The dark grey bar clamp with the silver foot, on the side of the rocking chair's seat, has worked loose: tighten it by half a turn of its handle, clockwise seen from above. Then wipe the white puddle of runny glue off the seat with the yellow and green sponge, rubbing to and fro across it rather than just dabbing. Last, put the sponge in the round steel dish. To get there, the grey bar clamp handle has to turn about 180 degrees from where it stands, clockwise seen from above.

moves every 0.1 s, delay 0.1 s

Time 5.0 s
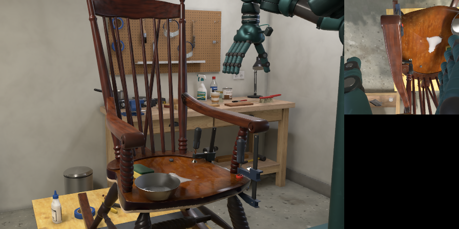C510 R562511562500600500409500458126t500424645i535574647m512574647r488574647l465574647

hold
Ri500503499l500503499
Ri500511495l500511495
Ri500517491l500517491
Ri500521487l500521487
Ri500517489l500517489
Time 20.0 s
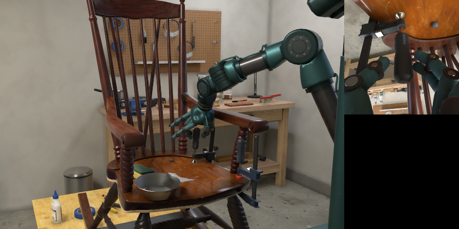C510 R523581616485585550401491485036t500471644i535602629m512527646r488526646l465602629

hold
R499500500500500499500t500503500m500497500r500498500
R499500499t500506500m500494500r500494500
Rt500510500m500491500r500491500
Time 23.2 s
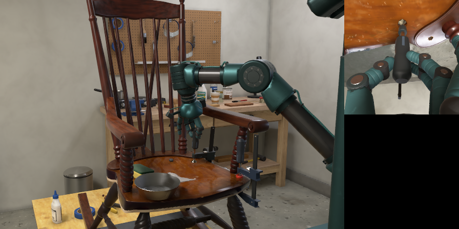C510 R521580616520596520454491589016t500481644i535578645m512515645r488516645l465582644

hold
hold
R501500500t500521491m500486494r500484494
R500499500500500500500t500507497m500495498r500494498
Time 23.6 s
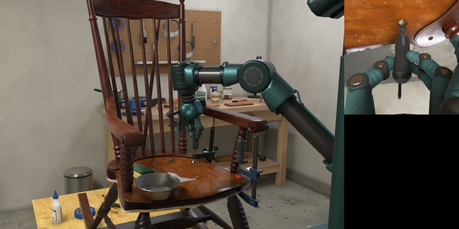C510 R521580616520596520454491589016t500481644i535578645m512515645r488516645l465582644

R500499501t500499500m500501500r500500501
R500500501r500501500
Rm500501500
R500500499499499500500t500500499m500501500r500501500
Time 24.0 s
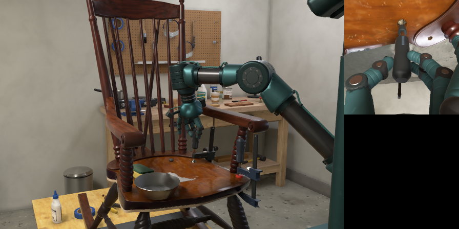C510 R521580617519596520454491588020t500479644i535578645m512517646r488518646l465582644

R496492496499492501500t500497500i500502499m500503500r500502500l500501499
R491483493497483503500t500493500i500509495m500509500r500507500l500508495
R484477488496474504500t500488500i500514493m500512500r500512500l500512492
R478480484494469503500t500487500i500518490m500513501r500514500l500513491
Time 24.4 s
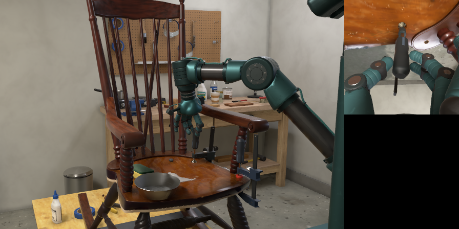C510 R519576615514597520442492581028t500476644i535582643m512522646r488522646l465585642

R472490478493465501500t500487500m500513500r500513500l500513491
R468502476492464499500t500487500i500510492m500512500r500511500l500510493
R466510474492464499500t500487500i500506495m500512500r500511500l500506495
R465513474492464499500t500486500m500512500r500512500l500503497
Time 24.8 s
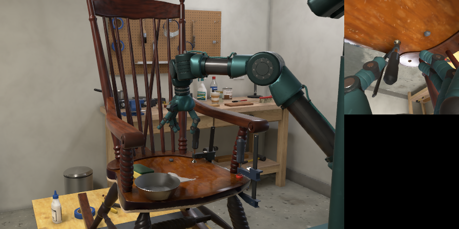C510 R506575605505599514408499540059t500461644i535598633m512538646r488539646l465601631

R466512473492464499500t500486500m500512500r500512500
R464513473493463499500t500486500i500503497m500512500r500512500
R464513472493463500500t500486500m500512500r500512500
R465513473494464500500t500489500m500509500
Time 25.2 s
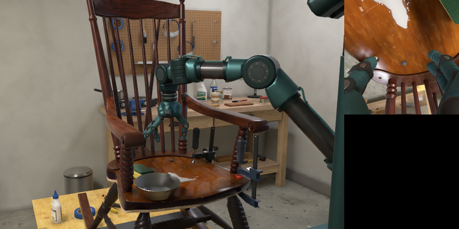C510 R492580593502600506400503491087t500447645i535601631m512553647r488553647l465602629

R463514472494464501500i500503497
R462514471495466501500
R464513472497471501500
R465514472498477501500
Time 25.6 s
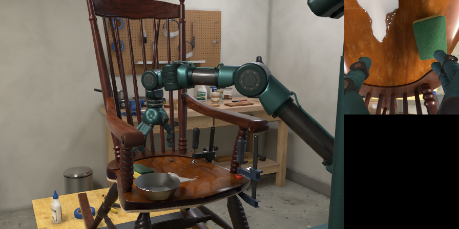C510 R480584583501600501413501451098t500441645i535600631m512557647r488557647l465603629

R471512477499485501500
R478509483499490501500
R488504490
R495502497500498500500
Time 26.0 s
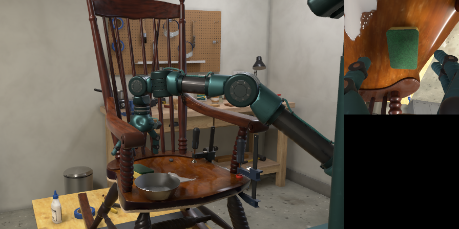C510 R469589574500600500425500434099t500440645i535601631m512558647r488557647l465603629

hold
R500501500
hold
Rt500499500i500502498m500501500r500501500l500499501
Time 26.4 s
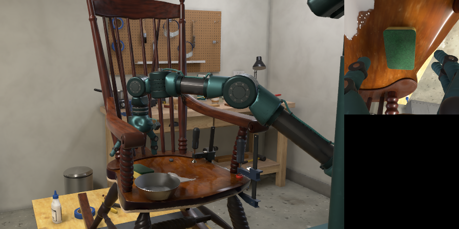C510 R469589574500600500425500434099t500440645i535601631m512558647r488557647l465603629

Rt500495501i500496504m500505501r500505501l500492507
Rt500491502i500488509m500511501r500511501l500482513
Rt500487500i500480512m500512500r500512500l500475515
Rt500487499i500482511m500507500r500507500l500478512
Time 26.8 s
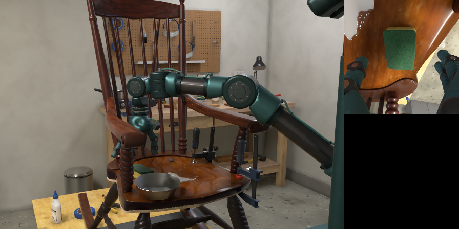C510 R469589574500600500425500434113t500434646i535594637m512566647r488566647l465592638

Ri500485507m500506499r500506499
Ri500491504
hold
Rt500499500
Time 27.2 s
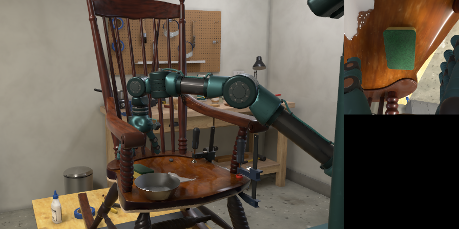C510 R469589574500600500425500434126t500424644i535575646m512573646r488573646l465574647

R499503502t500504500i500495500m500496500r500496500l500496500
R498509504t500508500i500492500m500492500r500492500l500493500
R497517507t500510500i500490500m500490500r500490500l500490500
R497522508t500510500i500490500m500489500r500489500l500490500
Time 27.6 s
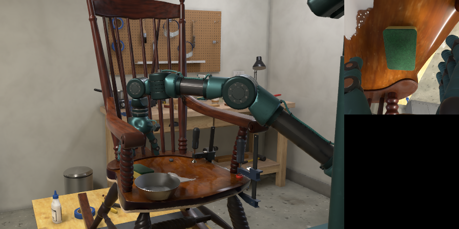C510 R468591575500600500425500434120t500429645i535568647m512567647r488567647l465569647

R497524507t500509500i500490500m500489500r500489500l500489500
R498524503500499501500t500508500i500489500m500489500r500489500l500489500
R499521501t500507499i500489500m500489500r500489500l500489500
R500517500t500506499i500488500m500489500r500489500l500489500
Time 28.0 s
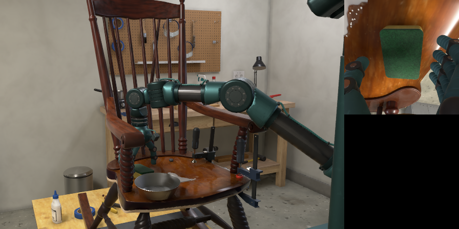C510 R467601577500600500425500434097t500438645i535556647m512554647r488554647l465555647

R500511500t500507499i500495500m500495500r500495500l500496500
R500506500t500508500i500495500m500496500r500496500l500496500
Rt500509500i500497500m500498500l500496500
Rt500501500i500498500r500498500l500499500
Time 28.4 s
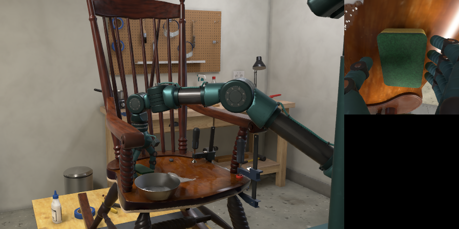C510 R467604577500600500425500434084t500445645i535548647m512547647r488547647l465548647

Rt500511500i500494500m500494500r500494500l500494500
Rt500502500i500499500m500499500r500499500l500499500
Rt500505500
Rt500508500i500498500m500499500r500499500l500497500
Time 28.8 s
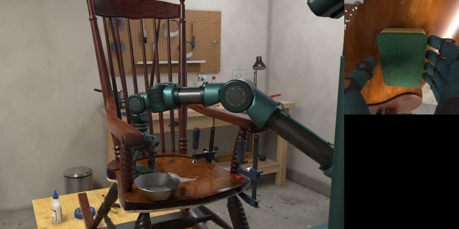C510 R467604577499600500425500434075t500450645i535544647m512543647r488543647l465544647

Rt500502500i500497500m500497500r500497500l500497500
R500499500t500504500i500493500m500493500r500493500l500494500
Rt500506500i500491500m500491500r500491500l500492500
Rt500509500i500489500m500489500r500489500l500490500
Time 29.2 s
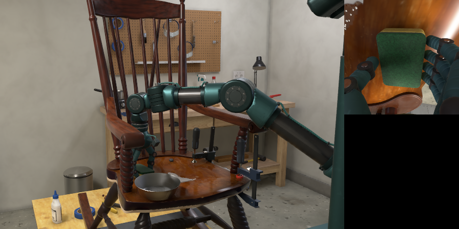C510 R467604577499600500425500434068t500454645i535540647m512540647r488540647l465541647

Rt500511500i500489500m500490500r500490500l500489500
Rt500511500i500495500m500495500r500495500l500495500
Rt500511500i500495500m500495500r500495500l500494500
R500501500t500509498i500496499m500495499r500496499l500496499
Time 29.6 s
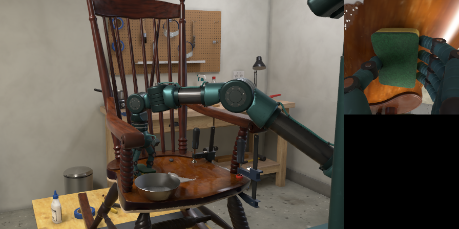C510 R467604577499600500425500434053t500460645i535531647m512532647r488532647l465532647

Rt500520495i500490498m500490498r500490498l500490498
Rt500531490i500486497m500485497r500485497l500485497
R501497501500501500500t500528491i500487497r500486497
R504490503500502500500t500522493i500489498m500488498r500488498l500488498
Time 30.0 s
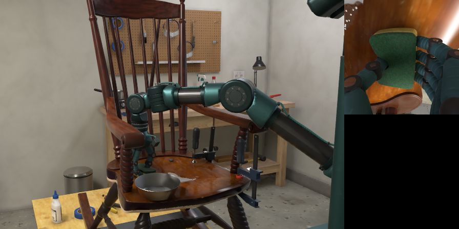C510 R467604577500600500425500434035t500472643i535524646m512525646r488525646l465524646

R509484507500506500500t500513497i500492499l500492499
R514486511500516500500t500506499i500494500m500493499r500493499l500494499
R516493514500525500500t500502500i500496500m500495500r500495500l500497500
R517499515500530499500t500501500i500498500m500496500r500496500
